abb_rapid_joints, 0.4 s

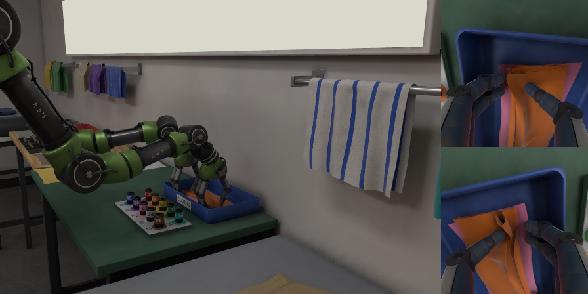R joints -7 22 81 -9 -64 -166, 670 -163 34, 1 0 -100, -99 10 -1, 28, tips 0 -23 145, 12 22 146, -12 22 146. L joints -22 28 71 -16 -63 -156, 670 15 33, 0 0 -100, 100 0 0, 28, tips 0 23 146, 12 -22 147, -12 -22 147. Torso joints 647. Base. Camera 22 -1211 487, 53 82 -21, 84 -54 0
T_ROB_R: MoveAbsJ [-7.2,22.3,81.1,-9.3,-63.9,-165.9], vmax, fine, tool0;
T_ROB_R: g_MoveTo 28.0;
T_ROB_R: Set_thumb [0.0,-23.2,145.4];
T_ROB_R: Set_index [11.5,21.9,146.3];
T_ROB_R: Set_middle [-11.5,22.0,146.2];
T_ROB_L: MoveAbsJ [-21.8,28.5,71.4,-15.7,-62.7,-155.9], vmax, fine, tool0;
T_ROB_L: g_MoveTo 27.8;
T_ROB_L: Set_thumb [0.0,23.1,145.8];
T_ROB_L: Set_index [11.5,-22.1,146.8];
T_ROB_L: Set_middle [-11.5,-21.6,146.9];
Set_torso [646.6];
Set_base [0.0,0.0,0.0];

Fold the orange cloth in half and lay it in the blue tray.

T_ROB_R: MoveAbsJ [-7.4,21.3,83.1,-9.3,-64.9,-165.9], vmax, fine, tool0;
T_ROB_R: g_MoveTo 30.4;
T_ROB_R: Set_thumb [0.0,-24.2,145.6];
T_ROB_R: Set_index [11.5,22.9,146.3];
T_ROB_R: Set_middle [-11.5,24.3,146.2];
T_ROB_L: MoveAbsJ [-22.0,27.2,73.9,-15.7,-64.0,-156.0], vmax, fine, tool0;
T_ROB_L: g_MoveTo 30.4;
T_ROB_L: Set_thumb [0.0,24.1,145.8];
T_ROB_L: Set_index [11.5,-23.5,147.0];
T_ROB_L: Set_middle [-11.5,-22.6,146.9];
Set_base [0.0,-0.1,0.0];
